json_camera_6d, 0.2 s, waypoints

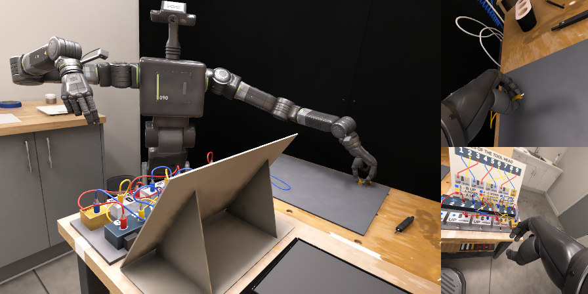R -378 -83 791, 15 90 41, 42 32 -85, 26, tips 15 26 124, 24 67 125, 6 67 125, -10 41 66, -21 39 60. L 556 131 1053, -8 95 31, -92 -19 34, 8, tips 15 -35 124, 23 -58 125, 6 -58 125, -10 -40 60, -21 -39 54. Base. Camera 1292, 8 -95 -32
{"right": {"position": [-0.378, -0.083, 0.791], "rotation": [0.896, -0.302, 0.326, 0.417, 0.321, -0.850], "gripper": 0.026, "thumb": [0.015, 0.026, 0.124], "index": [0.024, 0.067, 0.125], "middle": [0.006, 0.067, 0.125], "ring": [-0.010, 0.041, 0.066], "little": [-0.021, 0.039, 0.060]}, "left": {"position": [0.556, 0.131, 1.053], "rotation": [-0.376, 0.263, -0.888, -0.923, -0.188, 0.335], "gripper": 0.008, "thumb": [0.015, -0.035, 0.124], "index": [0.023, -0.058, 0.125], "middle": [0.006, -0.058, 0.125], "ring": [-0.010, -0.040, 0.060], "little": [-0.021, -0.039, 0.054]}, "base": [0.000, 0.000, 0.000]}

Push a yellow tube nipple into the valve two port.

{"right": {"position": [-0.378, -0.083, 0.791], "rotation": [0.896, -0.301, 0.326, 0.417, 0.320, -0.851], "gripper": 0.026, "thumb": [0.015, 0.026, 0.124], "index": [0.024, 0.067, 0.125], "middle": [0.006, 0.068, 0.126], "ring": [-0.010, 0.041, 0.066], "little": [-0.022, 0.040, 0.059]}, "left": {"position": [0.553, 0.132, 1.051], "rotation": [-0.377, 0.263, -0.888, -0.923, -0.192, 0.334], "gripper": 0.000, "thumb": [0.016, -0.042, 0.122], "index": [0.023, -0.053, 0.124], "middle": [0.006, -0.055, 0.123], "ring": [-0.010, -0.041, 0.058], "little": [-0.021, -0.040, 0.052]}, "base": [0.000, 0.000, 0.000]}
